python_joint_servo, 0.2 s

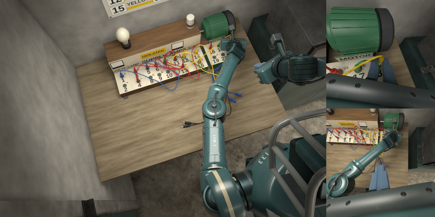R joints 149 26 -104 109 -67 76 64, 400 -41 1260, 53 8 -84, 26 -96 8, 0. L joints 78 -16 -88 27 -125 37 35, 712 -126 947, 70 -30 -65, -38 -92 1, 11. Torso joints 412. Base. Camera 80 329 2051, 34 -3 -94, -30 -95 -8
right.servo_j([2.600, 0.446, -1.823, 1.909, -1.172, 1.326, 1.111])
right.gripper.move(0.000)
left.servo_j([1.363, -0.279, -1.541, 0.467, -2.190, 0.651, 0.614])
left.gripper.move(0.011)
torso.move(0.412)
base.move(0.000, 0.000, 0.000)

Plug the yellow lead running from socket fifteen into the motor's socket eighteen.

right.servo_j([2.598, 0.447, -1.824, 1.908, -1.173, 1.324, 1.109])
left.servo_j([1.352, -0.297, -1.540, 0.431, -2.184, 0.631, 0.596])
left.gripper.move(0.000)
